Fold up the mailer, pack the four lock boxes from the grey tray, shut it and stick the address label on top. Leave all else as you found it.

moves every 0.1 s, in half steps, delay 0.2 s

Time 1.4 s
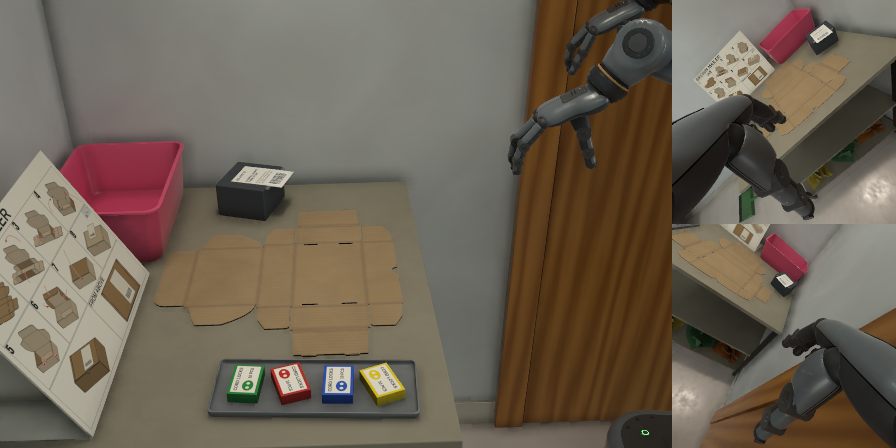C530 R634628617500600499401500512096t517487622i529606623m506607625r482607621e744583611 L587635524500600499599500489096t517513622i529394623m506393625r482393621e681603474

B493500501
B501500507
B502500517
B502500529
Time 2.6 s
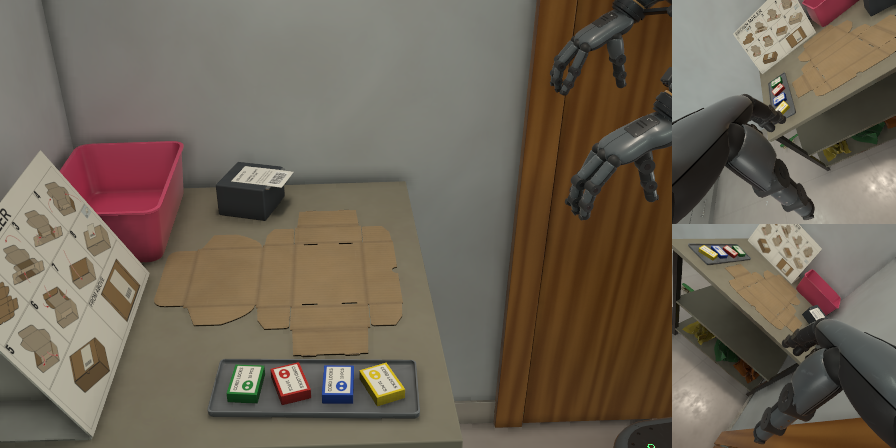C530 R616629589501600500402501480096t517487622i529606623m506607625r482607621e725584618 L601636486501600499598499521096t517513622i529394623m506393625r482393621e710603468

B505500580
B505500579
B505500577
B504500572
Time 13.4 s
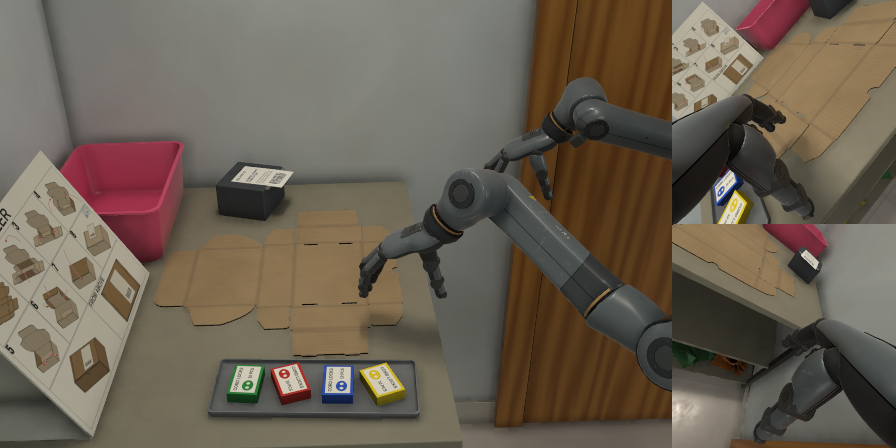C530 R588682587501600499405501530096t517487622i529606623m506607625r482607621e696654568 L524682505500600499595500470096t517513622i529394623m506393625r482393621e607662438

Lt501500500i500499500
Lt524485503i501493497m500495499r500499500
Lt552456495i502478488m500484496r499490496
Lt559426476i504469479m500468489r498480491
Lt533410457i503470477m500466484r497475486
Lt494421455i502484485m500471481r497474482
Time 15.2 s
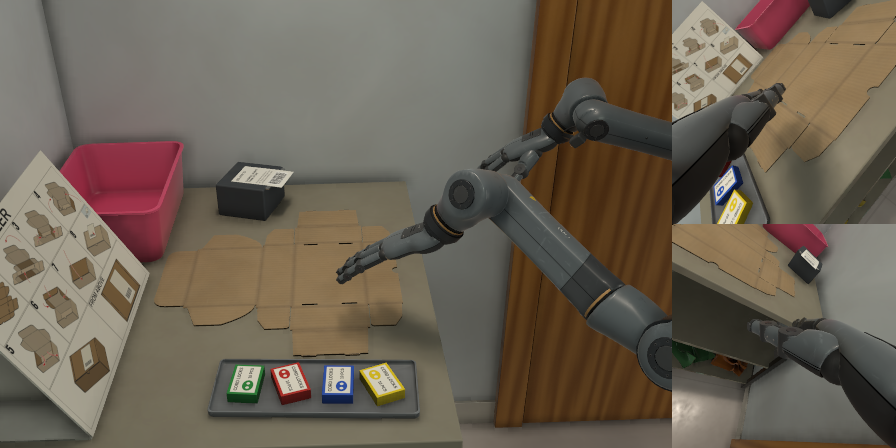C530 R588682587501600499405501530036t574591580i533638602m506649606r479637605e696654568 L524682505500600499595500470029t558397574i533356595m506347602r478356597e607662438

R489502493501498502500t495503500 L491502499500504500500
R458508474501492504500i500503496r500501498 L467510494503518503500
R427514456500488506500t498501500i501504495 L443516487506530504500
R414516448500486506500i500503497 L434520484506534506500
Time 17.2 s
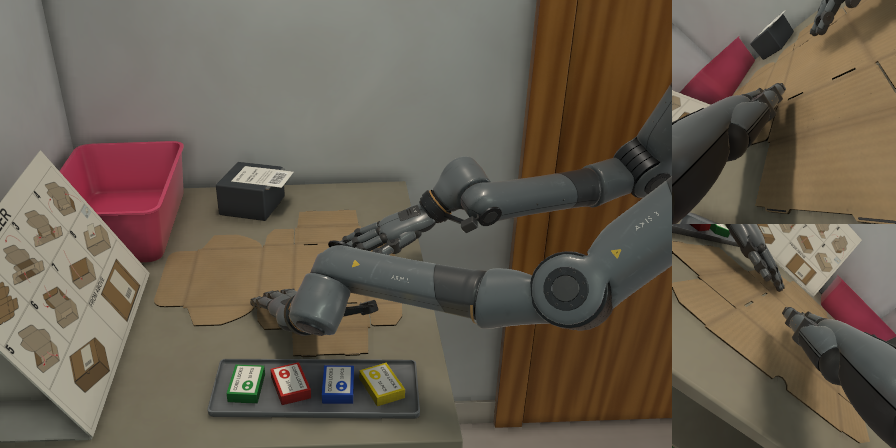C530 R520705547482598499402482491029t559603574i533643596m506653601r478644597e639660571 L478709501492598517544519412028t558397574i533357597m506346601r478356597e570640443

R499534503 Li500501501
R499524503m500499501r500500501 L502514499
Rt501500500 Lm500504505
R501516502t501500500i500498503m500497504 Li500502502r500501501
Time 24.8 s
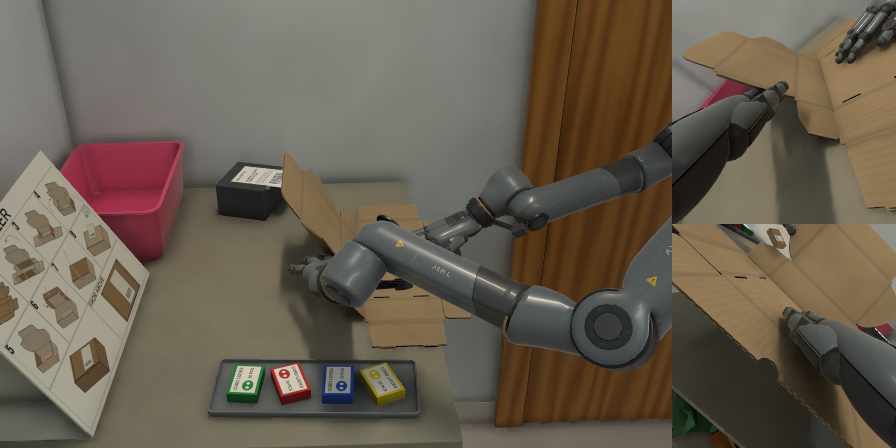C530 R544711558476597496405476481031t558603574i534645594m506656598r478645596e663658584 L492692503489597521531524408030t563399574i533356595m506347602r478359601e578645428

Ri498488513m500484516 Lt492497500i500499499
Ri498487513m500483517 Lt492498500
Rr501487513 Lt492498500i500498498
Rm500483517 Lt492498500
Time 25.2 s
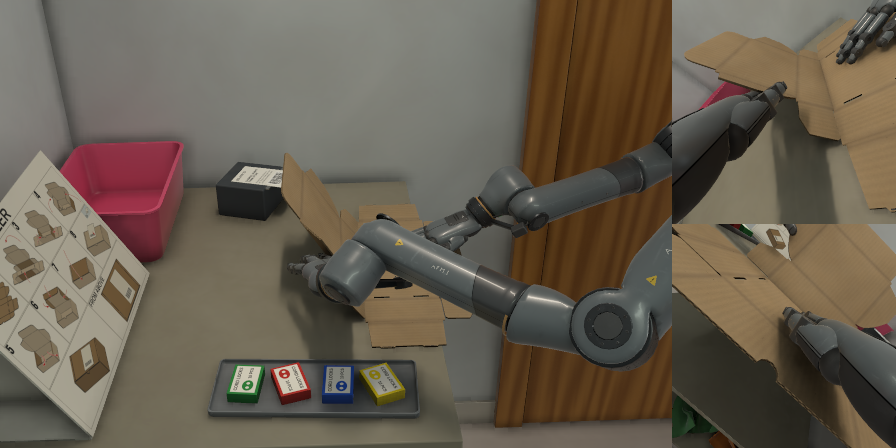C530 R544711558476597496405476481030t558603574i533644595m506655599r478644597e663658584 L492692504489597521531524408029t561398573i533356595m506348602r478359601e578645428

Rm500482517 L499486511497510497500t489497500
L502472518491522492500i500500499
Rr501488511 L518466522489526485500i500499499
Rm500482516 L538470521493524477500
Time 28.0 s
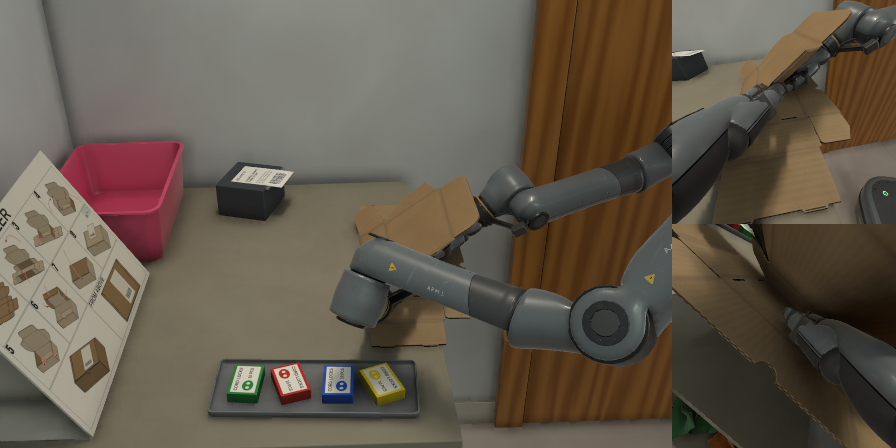C530 R544711558476597496405475481028t558603574i533642597m506654601r478643598e663658584 L528699506551584518516511402036t560397574i534350587m506339591r478351591e579646431

Rm500477519r501493507 L472476503t492497500i498517518m500514516
L462474500482500495500i498517517m500514514r500501501
Rr501494506 L455478491485500500500i498516515m500512511r500501502
Ri499489510 L451486480488500508500t493497500m500510508r500500502
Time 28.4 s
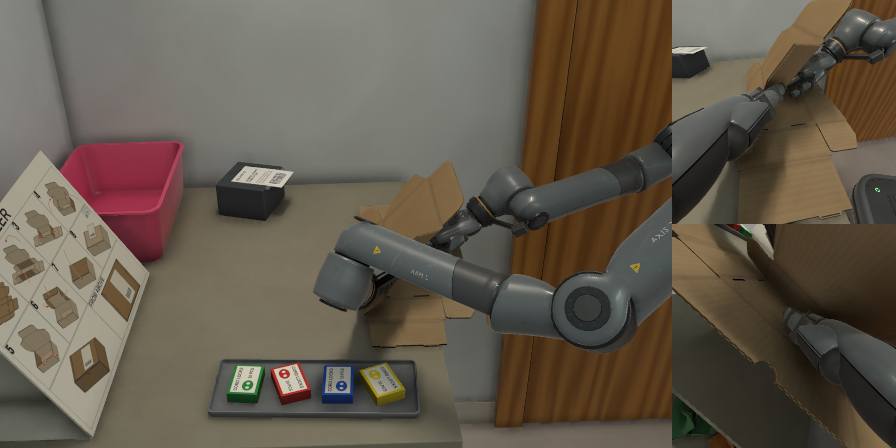C530 R544711558475597496405475481028t558603574i533642597m506653601r478643598e664658584 L522693506554583512516504401024t560398574i533360600m506353608r478357597e572641435

Rm500477519 L454494469490502516500i498513511m500497498r500499500
L462504447490500522500i499510508m500490492r500498498
Ri499490510 L471514423491498524500t492498500i499510508m500489491
Rr501495506 L486514406492500526500t494498500i499507505m500493492
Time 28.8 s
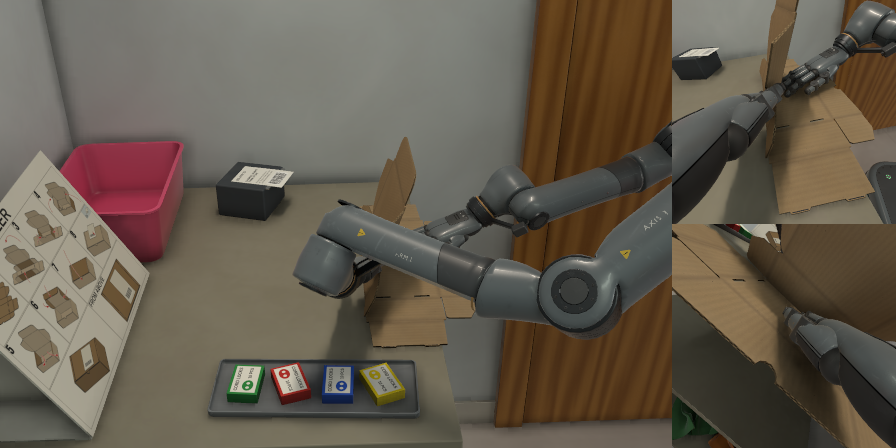C530 R544711558475597496405475481028t558603574i533642597m506653601r478643598e664658584 L513690502547588509515502401019t558397574i532364604m506358612r478357598e569638435

Ri499491510 L501506405488504529500t500501500i500499499m500496495
Rm500476520r501495505 L515502422484508528500t504501500i500496497
Rr501495505 L526500443483510526500t504502500i501490492
Ri499491509 L533498466483512525500t502501500i501489490m500499499e540492441
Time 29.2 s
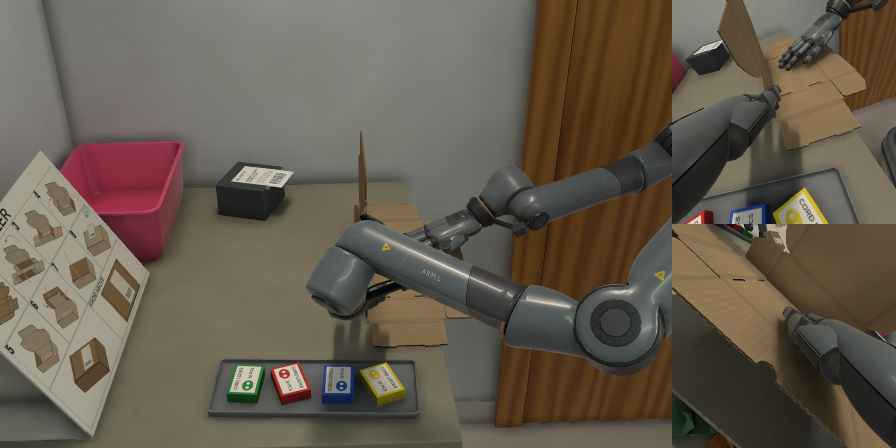C530 R544711558475597496405475481028t558603574i533642597m506653601r478644598e664658584 L512691482527596501515497401018t553395574i532372610m506348603r478356597e576639420

L542498486483514525500t502501500
Rr501496505 L538504513483514520500i501494494
L528510535486510515500i500496495
Rr501496505 L516520556488506508500
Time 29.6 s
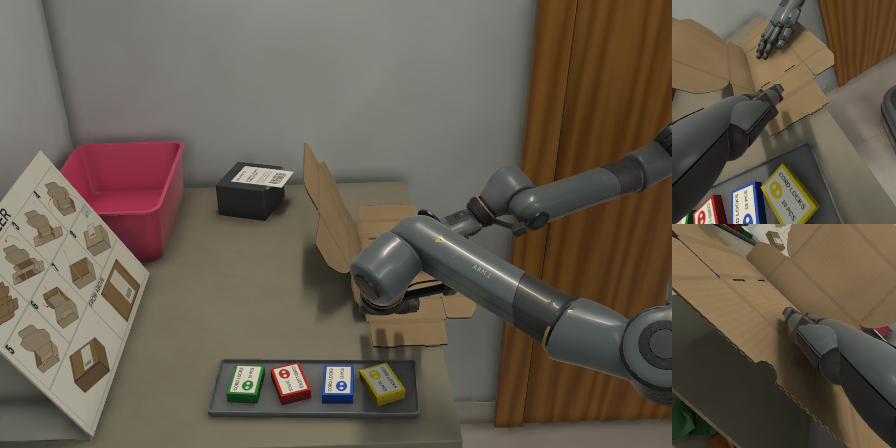C530 R544711558475597496405475481028t558603574i533642597m506653601r478644598e664658584 L520690475507599487507487401026t557397574i533361600m506347601r478356597e585638407

Ri499492508m500475521r501496504 L504530570490502503500
L494540554
L495548523
Ri499491509 L497552497
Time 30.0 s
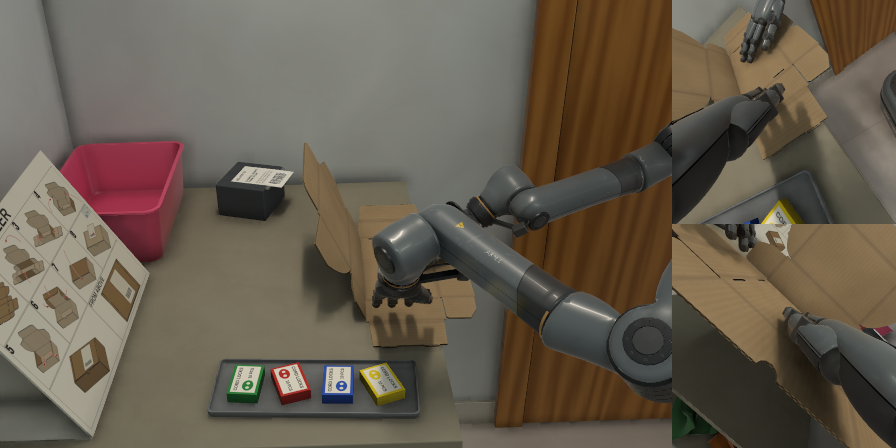C530 R544711558475597496405475481029t558603574i533643597m506654600r478644598e664658584 L523694487500598479504479402028t558397574i533357596m506347601r478356597e584640411

Rm500474522 L499550484
L500546485
Rm500473522 L499536490m500504505
L498530494i500501502m500506508r500502503
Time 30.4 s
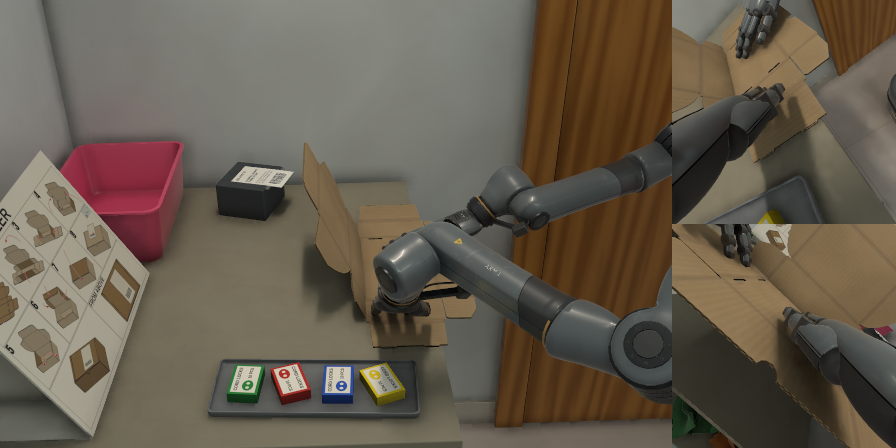C530 R544711558476597496405475481029t558603574i533643596m506654600r478644597e663658584 L522702487499599485505485401032t558397574i534355593m506340593r478354594e586643413

Lm500507510
Lm500509512r500504505
R523548493505494475500m500472522 L510524491i499504505r501505506
R534548481505490475500 L525524481483496493500i499505507m500511514
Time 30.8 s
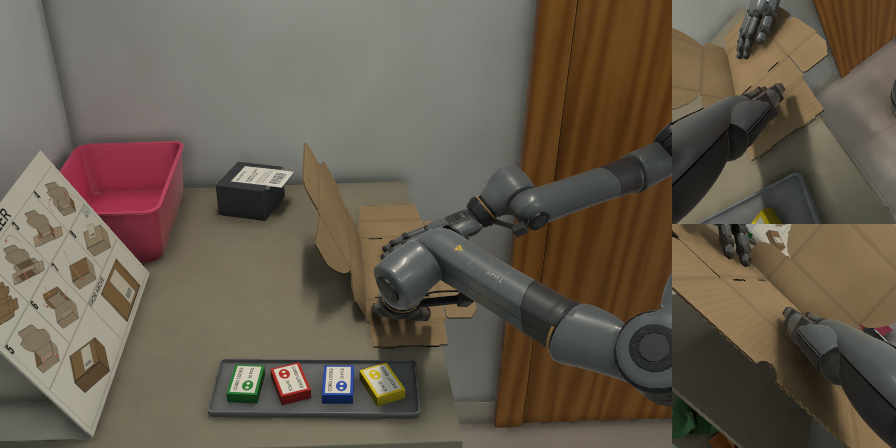C530 R544711558476597496405475481029t558603574i533643597m506654600r478644597e663658584 L522702486498599486505486401033t558397574i534354592m506340592r478353594e587643412

R543550471505488475500 L539526471483494493500i499506507m500512514
R547550464505486475500 L547526462483494493500m500513515r501505506
R540548468504486473500r501496504 L546526460483496493500m500514516r501505506
Rm500471523 L542528461483496493500m500514516r501505506
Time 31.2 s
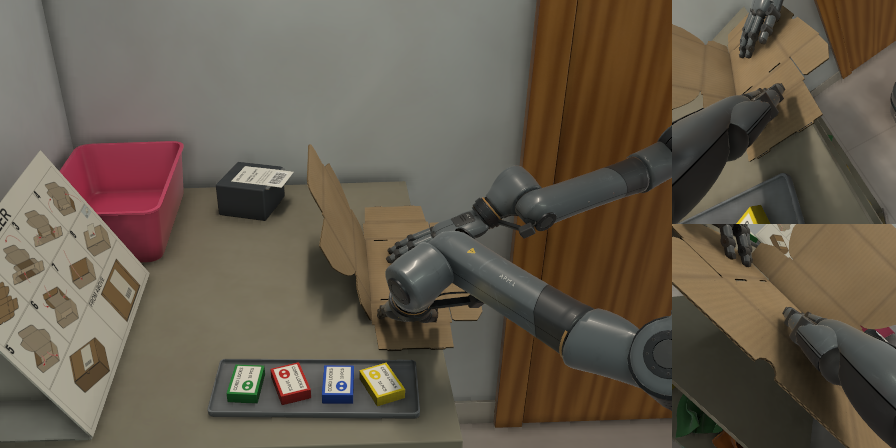C530 R547711556475597495406475479029t558603574i533643596m506654600r478644597e666658584 L527702484499599487508487401032t558397574i534356595m506341593r478354595e590643409

R511548494i499491508 L530528469i499505505m500515517
R503548503507492475500 Li499505506m500516517
R504548505 L505528488i499506506m500517518
Ri499491508 L496530493m500517519
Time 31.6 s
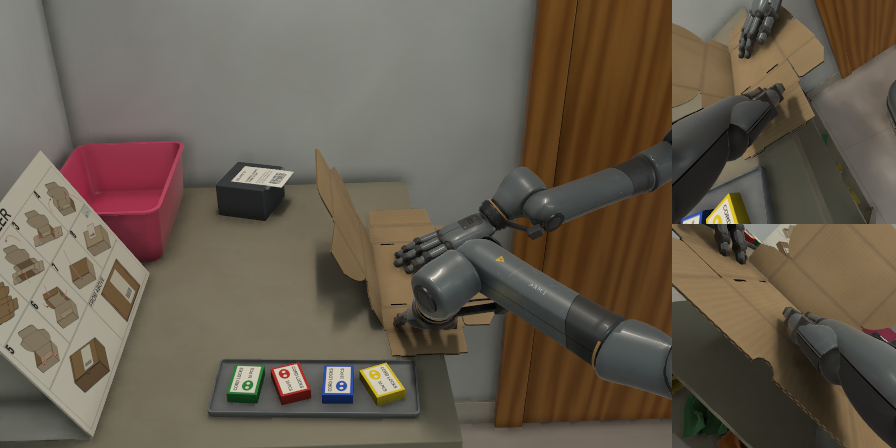C530 R549711554475597494407474475028t558603574i533642597m506653601r478643598e668657585 L534702480500599487513487402031t558397574i533357595m506342595r478355596e597642402

Ri499491508 L496530493m500518519
R507550502i499491508 L498530492i499505506m500519519
R506550500m500473521 Li499504505m500521520
R506550500505498471500 Lm500522521r500503503
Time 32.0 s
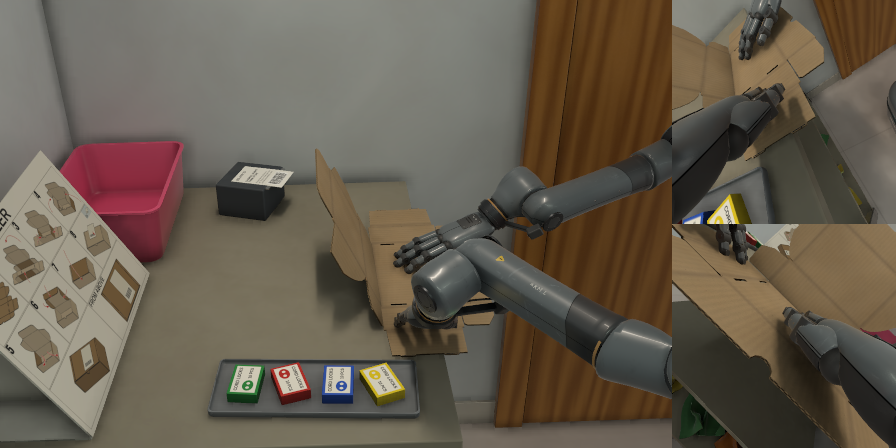C530 R549711554474596494407474474027t558603574i533641598m506652602r478642599e667657586 L533701480499599487512487401029t558397574i533358597m506343597r478356598e597642403

Lr500503502
R509548501i499492508r500498502 Li500503503m500522521
R517534501504504473500m500474520 Li500502502m500523521r500502501
R530510501503514478500r500499502 Lr500502502
R540492500503518484500r500499501e536504482 Lr500502502
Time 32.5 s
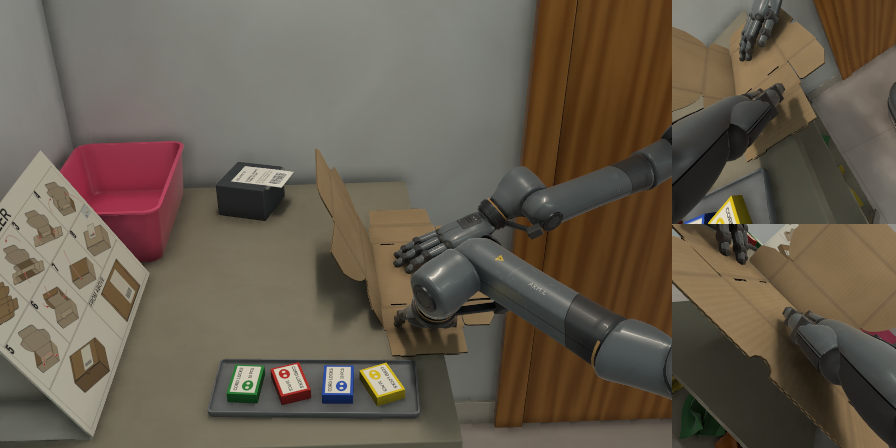C530 R549711554475597494407474475027t558603574i533641598m506652602r478642599e667657586 L533701480499599488511488401028t558397574i533359599m506345599r478358599e597642403

R546480500501520489500i499495505m500477517r500502498 Li500501501m500524521
R560486485500514494500i500502499m500477515 L501530489
R579500464501504496500i501507494m500485509r500503497 Lm500525522
R588510448501496497500i501508492m500492505 L502532487i500499500m500525521r500501501
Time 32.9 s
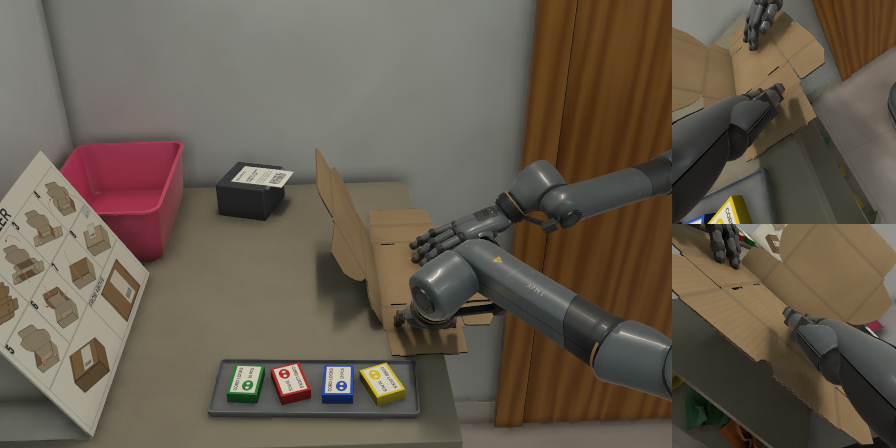C530 R560705552476597497404476488015t558603574i532634605m506635617r478643599e680658578 L533701481499599489510489401028t558397574i533359599m506345599r478359600e597642403

R592514445499496498500m500497502 Lm500525521r500499500
R592516447500496500500m500499501 Li500499499
R592514447500496500500m500502499 Li500498498m500526522r500499499
R579524451498496501500i500501499m500504498 L503532484r500498497
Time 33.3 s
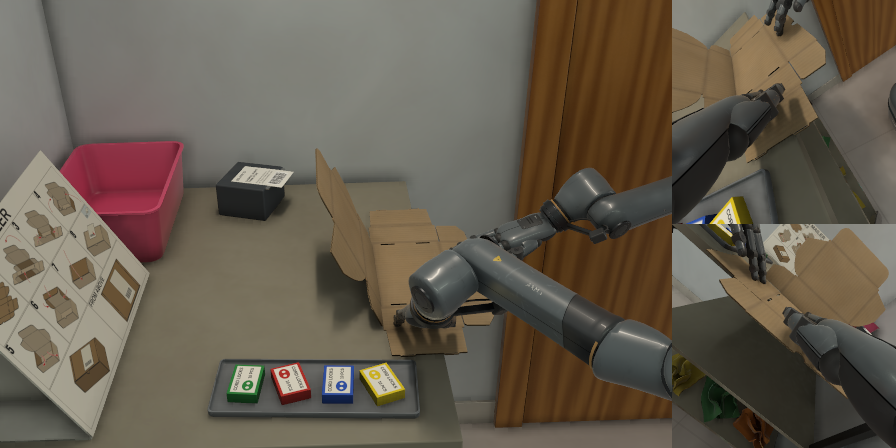C530 R579706542473596497405473486018t559603574i533642597m506634618r478645597e699653568 L533701481499599489510489401028t558397574i533358598m506346600r478358600e597642403

R557540463500496500500m500503497 Li500500499r500497497
R522550476m500510492 L502532487i500500499m500527522r500498498
R486550490499498498500m500512490 Li500500499m500528523
R461530498m500511490 Li500499500
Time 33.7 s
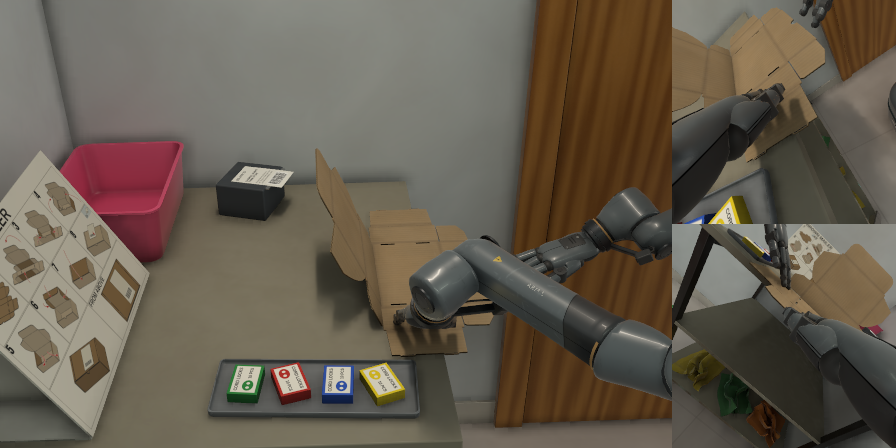C530 R592711534472596496405472484021t558603574i533643596m506637616r478645597e709647559 L533701481499599489510489401029t558397574i533357597m506345599r478355597e597642403

R454502500m500508492 Lm500528523
R462470500m500505494 Lm500529523
R477444499
R474436498
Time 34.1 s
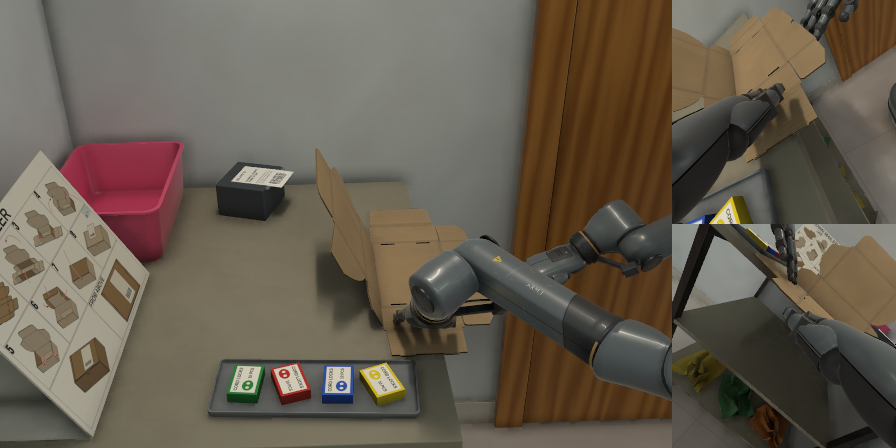C530 R584714533473596495405473483027t558603574i533643596m506650604r478644597e702652560 L533701481499599489510489401029t558397574i533357596m506346600r478356597e597642403

R458440499m500504495 Li500500499m500530523
R441454498
R429468496m500506494 Li500501500m500530523
R427482494m500507493r500502497 Li500500501
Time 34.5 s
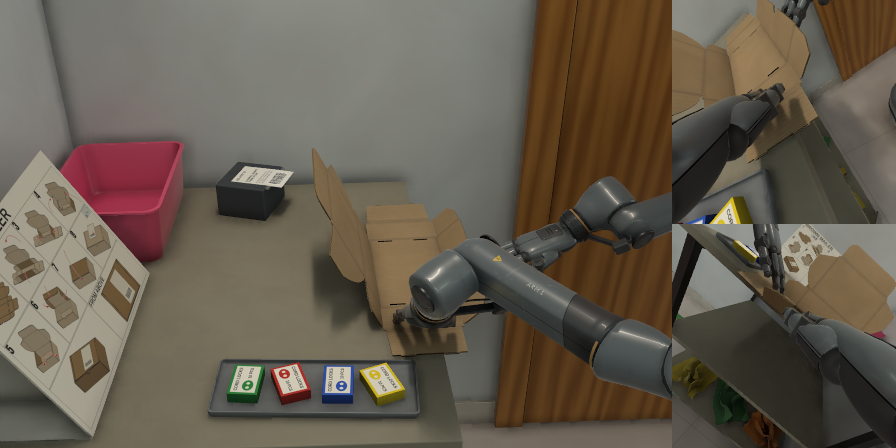C530 R577703533474596495405474484026t558603574i533643596m506647607r478643599e697655564 L532701481499599489511489401028t558397574i533357596m506347601r478356597e597642403

R429494494m500508492 Lm500529522
R436502496501498497500m500511487
R445512499503500489500m500511487r500500501 Li500500499
R465530501503500489500m500508490r500500501 Li500500499
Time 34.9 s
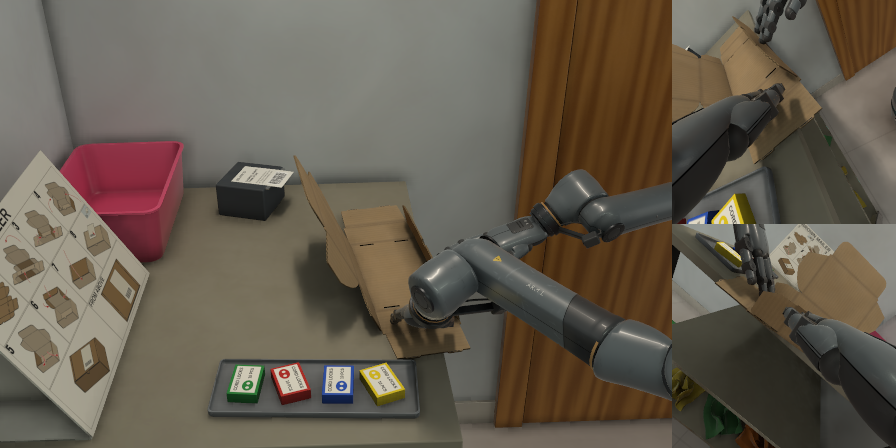C530 R564700532474597496405474483027t558603574i533643596m506651604r478644596e683661565 L532701480499599489512489401028t558397574i533357597m506348602r478356597e597642403

R486546502 Lm500528522
R499558503r500500499 Li500501500
R501566504500500494500m500498502r500501498 Li500501500
R501560502m500493511r500499501 L507536489478504490500i500498498m500527522
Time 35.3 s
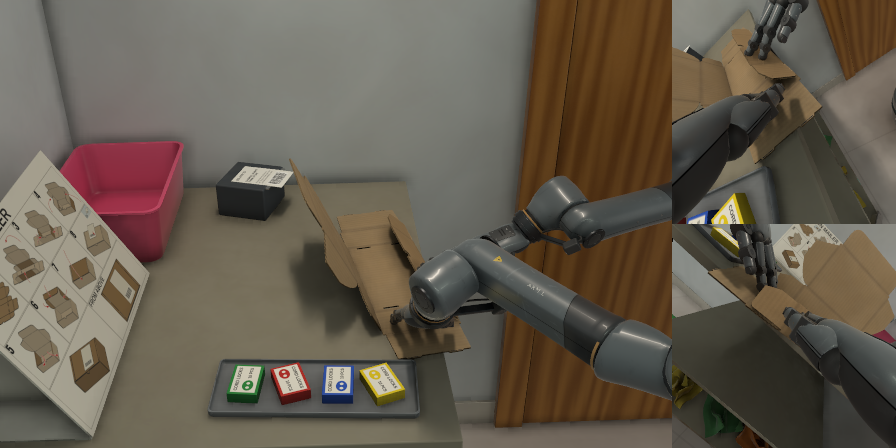C530 R560706532475597496405475483034t558603574i534644595m506663586r478646596e679662564 L532701480499599489513489401027t558397574i533359599m506347601r478356597e597642403

R501550502m500490516 L506536487
Ri499494507m500488519r500497504 Li500497496
Ri499493508m500489518r500496504 Li500497496
R501538502i499492510m500484522r500496505
